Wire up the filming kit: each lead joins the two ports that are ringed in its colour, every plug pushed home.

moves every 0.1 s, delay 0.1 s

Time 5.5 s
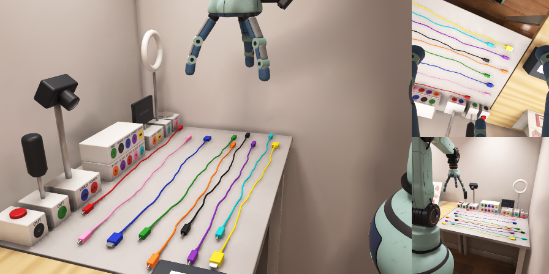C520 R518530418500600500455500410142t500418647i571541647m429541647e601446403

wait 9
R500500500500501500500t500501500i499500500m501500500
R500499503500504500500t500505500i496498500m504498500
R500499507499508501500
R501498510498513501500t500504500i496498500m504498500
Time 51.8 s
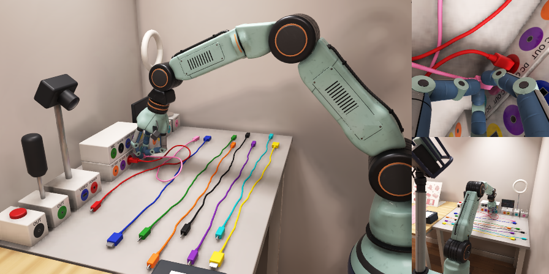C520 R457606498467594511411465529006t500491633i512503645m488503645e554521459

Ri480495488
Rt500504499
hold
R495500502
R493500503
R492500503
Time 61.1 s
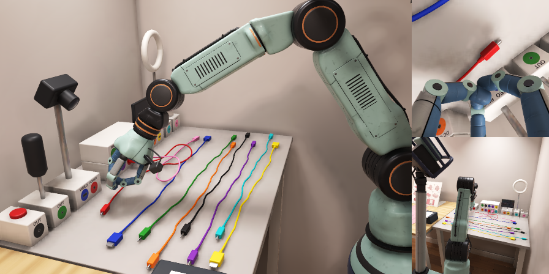C520 R449603440447584487418446480000t500505624i508500635m492500635e561514445

R499499499500488500500
R499499499500488500500
R499500499500488500500
R499500499500488500500
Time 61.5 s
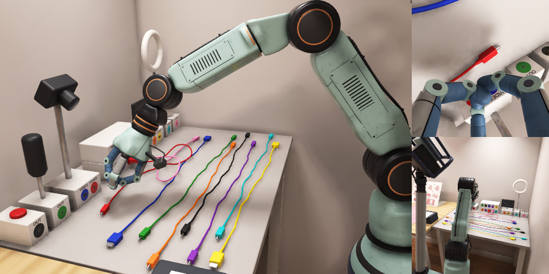C520 R448602439450584478423446466000t500505624i508500635m492500635e559515446

R499499499500488499500
R499498499500488499500
R499499499499488500500
R498500499499488500500
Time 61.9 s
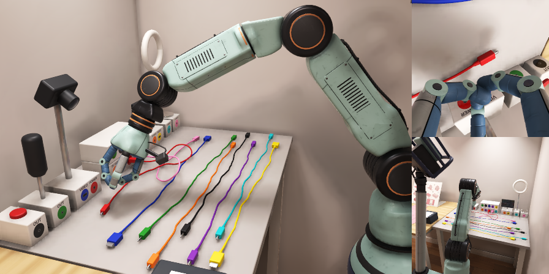C520 R448602438455584470430446453000t500505624i508500635m492500635e557517448

R498500499500488500500
R499500499500488500500
R499499499500488500500
R498500499500488500500
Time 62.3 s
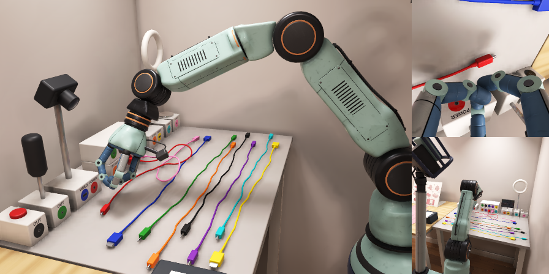C520 R448602437462584462440446441000t500505624i508500635m492500635e553520449

R498501499500489500500
R499500499500489500500
R499500499500488500500
R498500499500488500500
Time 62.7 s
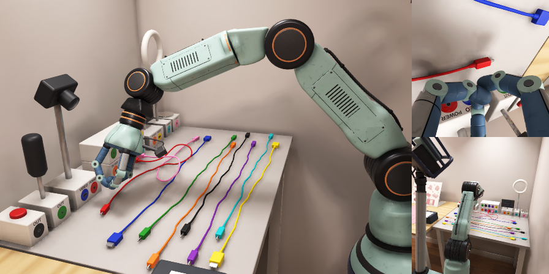C520 R447602437469584456451446431000t500505624i508500635m492500635e549523451

R498501499500488500500
R498500498500488500500
R499500498500488500500
R499500499500488500500
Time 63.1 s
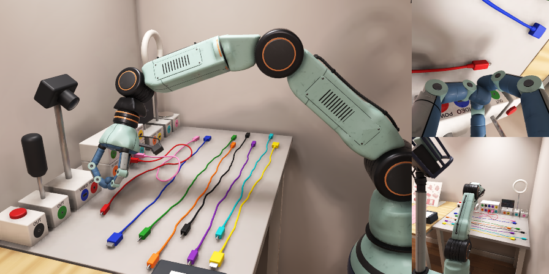C520 R447602436477584451465446423000t500505624i508500635m492500635e545528452

R498500499499488500500
R498501499499489500500
R498501498500489500500
R498500498500488500500
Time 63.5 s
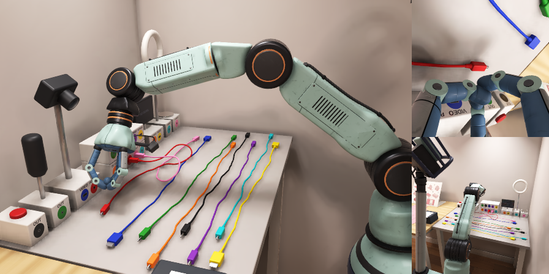C520 R446602435486584447479446419000t500505624i508500635m492500635e540534453

R498500498500488500500
R499500499500491500500
R499500499500494500500
hold
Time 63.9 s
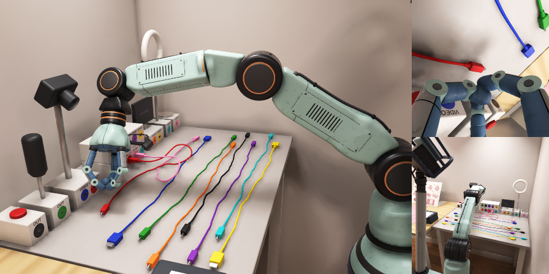C520 R446602435494584446492446416000t500505624i508500635m492500635e535541453

hold
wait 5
Ri502506506m498506506
hold
Ri503506506m497506506
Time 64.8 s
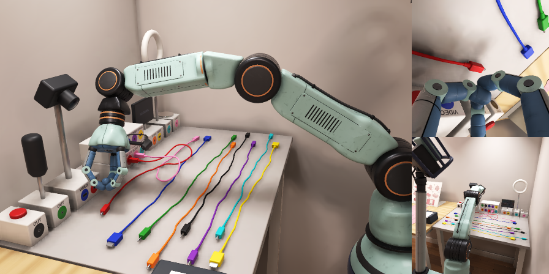C520 R446602434495584446493446416000t500504625i509500637m491501637e534542453

Ri504504506m496504506
Ri504503505m496503505
hold
Ri501501501
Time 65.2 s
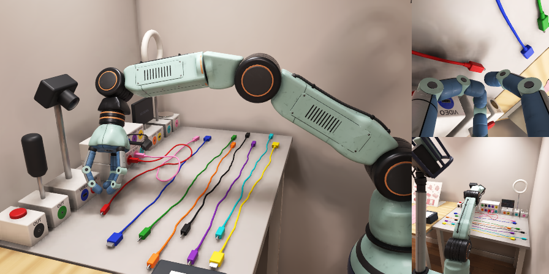C520 R446602434495584446493446416007t500496632i514507645m486508645e534542453

hold
hold
Ri502501500m499501500
hold
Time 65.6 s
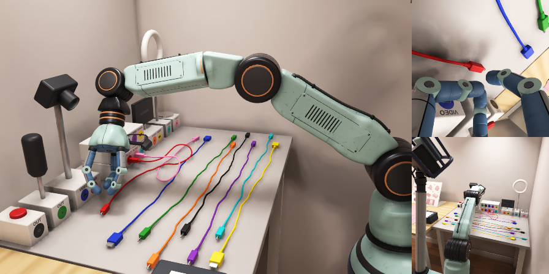C520 R446602434495584446493446416009t500496632i515508646m485508647e534542453

hold
Rm499501500
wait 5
R500507499500502500500
R500514499500504500500
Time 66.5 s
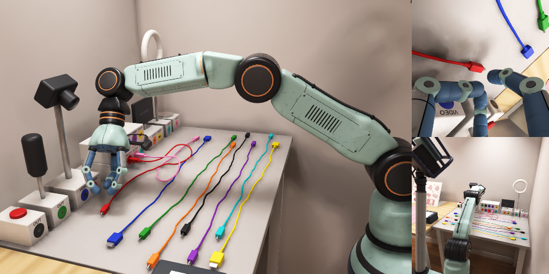C520 R446602434495584446492446416012t500496632i517509646m483510647e534542453

R500519498500504500500
R500521497500503500500
R500517496
R500509497
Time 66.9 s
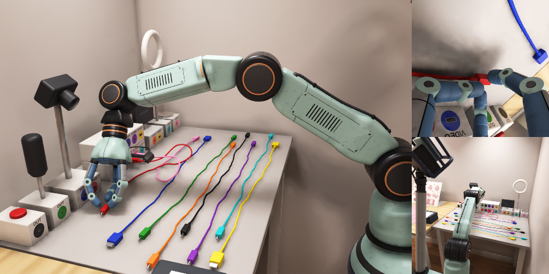C520 R446611433492584446488446417012t500496632i517509646m483510647e535541453

R500503498
hold
hold
hold
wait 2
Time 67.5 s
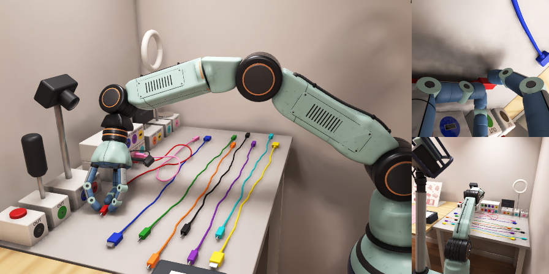C520 R446612433492584446488446417011t500498631i517509646m483510647e535541452

hold
hold
hold
Ri483491493m516491494
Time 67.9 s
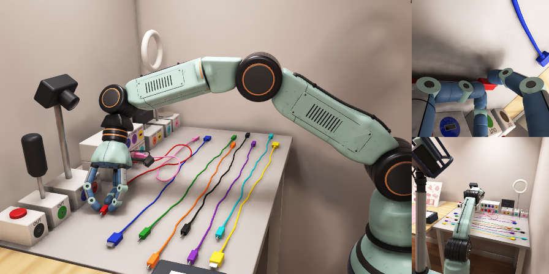C520 R446612433492584446488446417011t500497631i517509646m483510647e535541452

Rm517490493
Ri484491493m516491493
Ri482491490m519490489
Rm519491488
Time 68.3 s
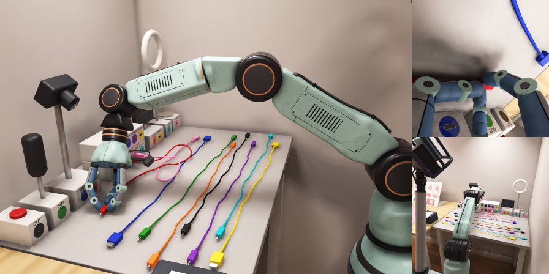C520 R446612433492584446488446417003t500496632i511505645m488505646e535541452

Rt500501500
hold
hold
R500502500
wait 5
R500492502500504500500
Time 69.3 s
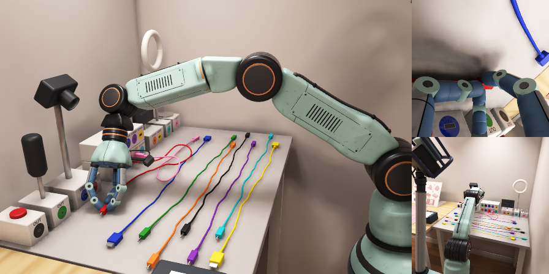C520 R446612433492584446488446417003t500496632i511504645m489504646e535541452

R501482504500509500500
R503477505501514500500
R504480505501517499500
R504486505501519499500
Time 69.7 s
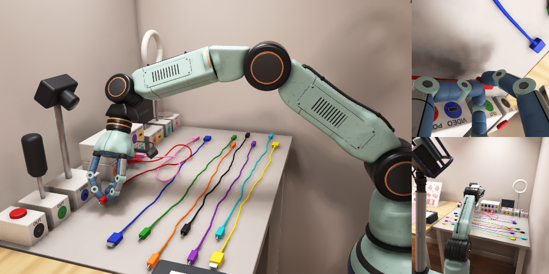C520 R446604434484584449475446419003t500495633i511504645m489504646e539535452

R505492504501519500500
R505494502501519500500
R505494502501520499500
R505495502501520499500
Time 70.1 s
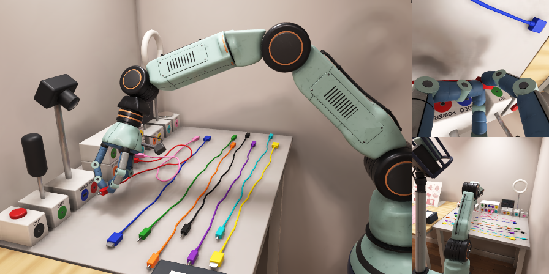C520 R448601436471585456453447429003t500495633i511503645m489504646e548525451

R505495502501519500500
R505494502501519500500
R505495502501519499500
R505497502500519499500
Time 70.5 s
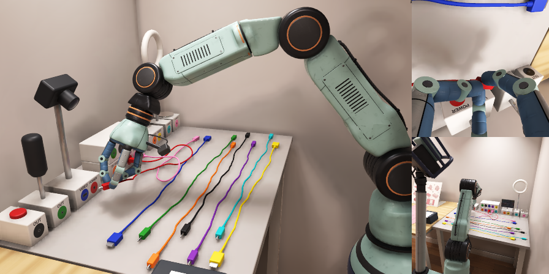C520 R450598437460586467434448446003t500495633i511503645m489504646e556518448

R505499503500519500500
R505500503501519500500
R505502502501519499500
R505503503501520499500
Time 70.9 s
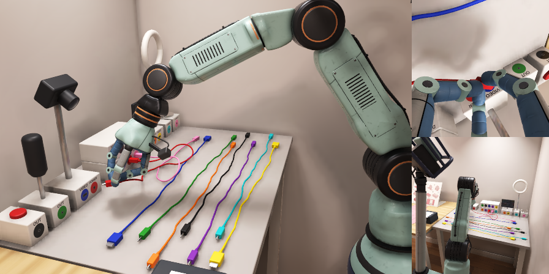C520 R452598439453586480421449466003t500495633i511503645m489504646e562513446

R505503503500520499500
R505503503500519499500
R504503504500519499500
R499504505500520499500
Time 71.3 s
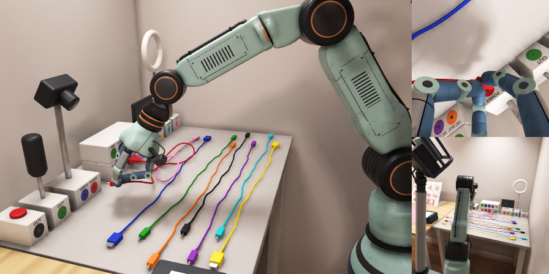C520 R454600441451587494414450490003t500495633i511503645m489504646e565511444

R492505508501520500500
R486506510501520499500
R483506511500519499500
R485505509500515500500
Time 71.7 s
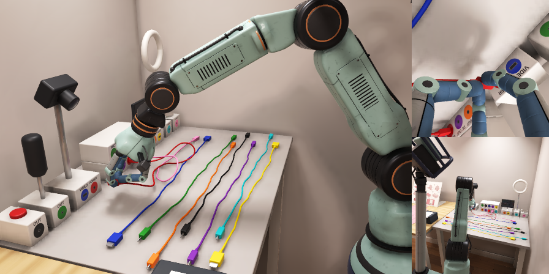C520 R450602445453588509414452516003t500495633i511503645m489504646e561513443

R490504506500510500500
R495501503500505500500
hold
hold
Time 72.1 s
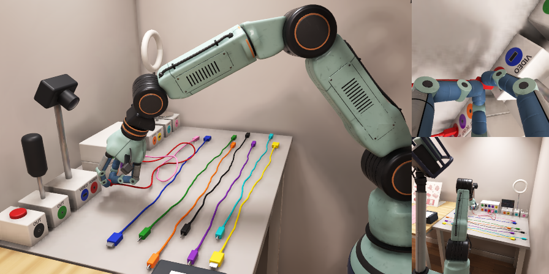C520 R446603447454588515416452526003t500495633i511503645m489504646e556517442

R501500500
hold
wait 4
R498503499499501499500
R496507497499502497500
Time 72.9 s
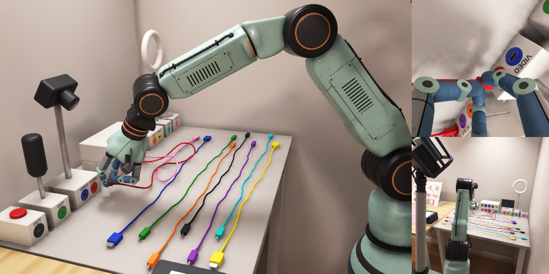C520 R446603447454588515416452526003t500495633i511503645m489504646e556517442

R495508497499502497500
R495507497499502497500
R495505499
R495504500500501499500
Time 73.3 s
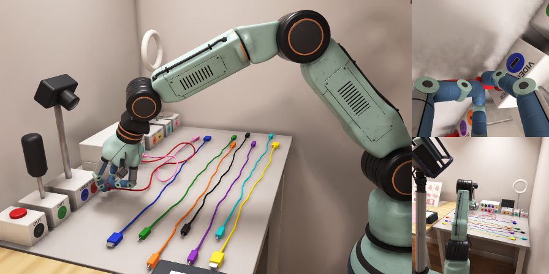C520 R444606446458590515415456529003t500495633i511503645m489504646e552520441

R495501502
R495500502
R495500502
R495499501
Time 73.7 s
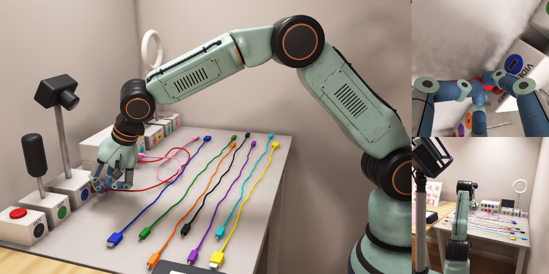C520 R442607446459590515415457530003t500495633i511503645m489504646e550522441

R494499502
R494500502
R496500502
hold
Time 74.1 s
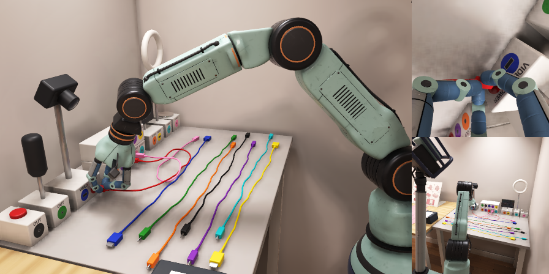C520 R441607446460590515415457530004t500493633i512502645m489503645e549523441

hold
Ri482495490m518494489
hold
R496500502
R494500502
R493499503
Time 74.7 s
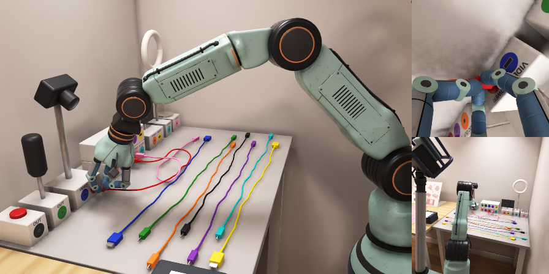C520 R440606447459590515415457530004t500493633i512502645m489503645e548523441

R493499503
hold
hold
R493499503
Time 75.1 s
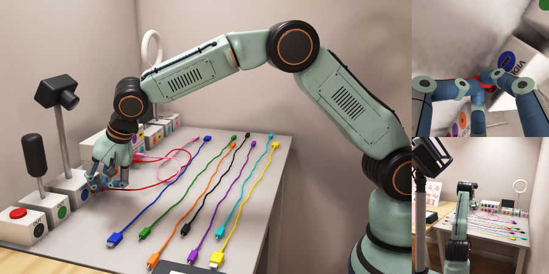C520 R440606447460590515415457530004t500492634i512501645m489501645e548524441

R492499503
R492499503
hold
R495500502
R498501501
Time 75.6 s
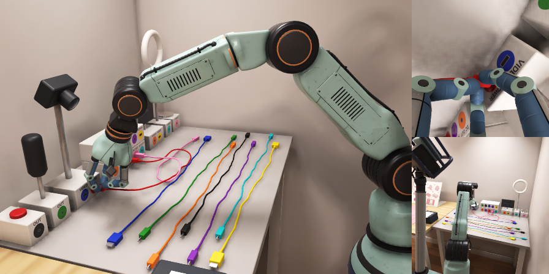C520 R439606447460591515415458530005t500491634i512500645m489500645e547524441

R501501500
R503502499
hold
Rm518494489
